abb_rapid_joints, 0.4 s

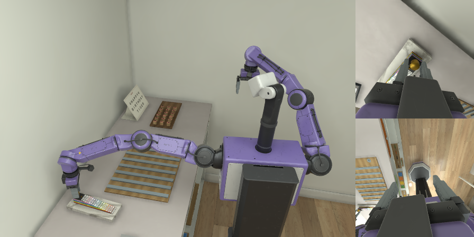R joints 146 -11 47 44 30 -132 89, 489 30 1268, 0 0 -100, 0 -100 0, 94. L joints 148 75 -107 38 77 -92 22, -9 851 925, 0 0 -100, 96 27 0, 32. Torso joints 729. Base. Camera -972 280 1998, 84 7 -54, 9 -100 1
T_ROB_R: MoveAbsJ [146.4,-10.9,46.6,43.8,30.4,-131.6,88.7], vmax, fine, tool0;
T_ROB_R: g_MoveTo 94.0;
T_ROB_L: MoveAbsJ [147.9,75.2,-106.7,38.0,77.2,-92.3,22.3], vmax, fine, tool0;
T_ROB_L: g_MoveTo 32.4;
Set_torso [729.1];
Set_base [0.0,0.0,0.0];

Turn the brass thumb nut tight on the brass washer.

T_ROB_L: MoveAbsJ [147.0,75.5,-106.6,37.5,78.2,-92.9,79.5], vmax, fine, tool0;
Set_base [0.0,-0.1,0.0];
